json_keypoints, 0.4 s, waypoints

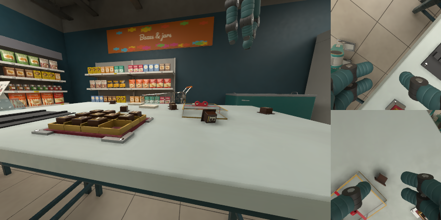R 406 -207 200, 1 0 -100, -56 83 0, 37, tips 0 -28 146, 12 27 146, -12 27 147. L 381 362 133, 0 1 -100, 97 26 0, 32, tips 0 25 145, 12 -24 147, -12 -24 146. Base. Head -8 10. Camera 184 -13 91, 98 -14 -17, -14 -99 0
{"right": {"points": [404.9, -207.6, 319.6, 422.0, -231.1, 199.8, 390.2, -183.7, 199.5], "thumb": [0.0, -27.6, 145.8], "index": [11.5, 26.5, 146.5], "middle": [-11.5, 26.7, 146.8]}, "left": {"points": [380.5, 361.2, 252.8, 405.9, 369.0, 132.9, 355.5, 355.6, 132.7], "thumb": [0.0, 25.4, 145.3], "index": [11.5, -23.7, 146.5], "middle": [-11.5, -24.2, 146.4]}, "base": [0.0, 0.0, 0.000], "head": [-0.141, 0.173]}

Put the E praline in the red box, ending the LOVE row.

{"right": {"points": [423.8, -200.1, 284.3, 422.1, -229.1, 164.4, 428.0, -171.4, 164.3], "thumb": [0.0, -28.0, 145.8], "index": [11.5, 26.5, 146.4], "middle": [-11.5, 26.3, 146.7]}, "left": {"points": [380.7, 361.2, 252.7, 405.9, 369.0, 132.8, 355.8, 355.7, 132.6], "thumb": [0.0, 25.5, 145.3], "index": [11.5, -23.8, 146.5], "middle": [-11.5, -24.3, 146.4]}}
